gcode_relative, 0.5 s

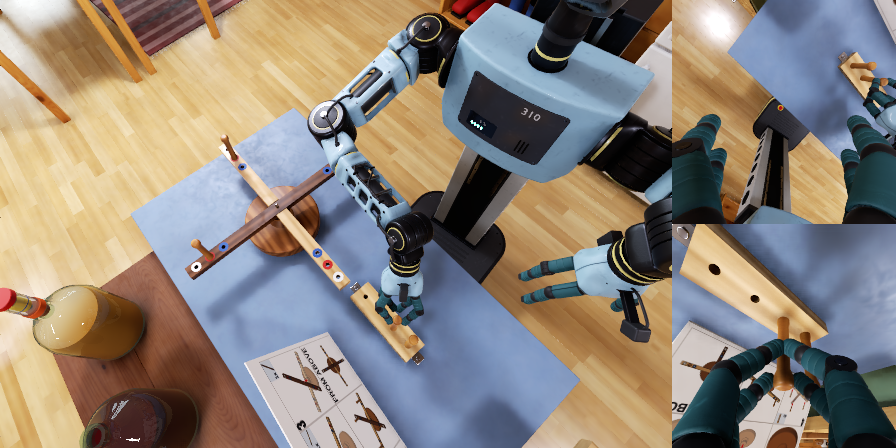R 519 67 109, 40 30 -87, -61 80 0, 0, tips 19 -5 131, 19 5 132, -19 15 131, -19 -16 131. L 361 259 341, 0 0 -100, 60 -80 0, 112, tips 19 66 131, 19 -66 131, -19 -66 131, -19 66 131. Base. Camera 698 104 910, -28 -32 -90, -67 74 -5

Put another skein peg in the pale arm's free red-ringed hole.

T1 G91 G1 X0.5 Y-43.8 Z73.1
T2 G91 G1 X0.0 Y0.3 Z-0.1
